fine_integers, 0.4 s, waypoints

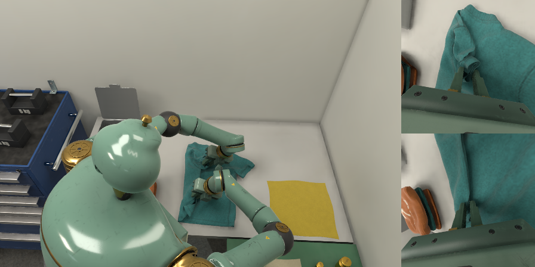R 379 97 34, -18 50 -85, 60 -63 -49, 11. L 528 182 32, -24 48 -84, 68 -53 -50, 22. Base. Camera -62 -407 1131, 46 49 -74, 72 -69 -1
37886,9676,3356,-24259,-8917,-93,1078,52777,18166,3161,-23490,-10607,363,2169,0,0,0

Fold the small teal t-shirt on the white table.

38031,9538,3356,-24335,-8962,-185,2152,52922,18028,3161,-23669,-10590,238,2169,-2,2,-2
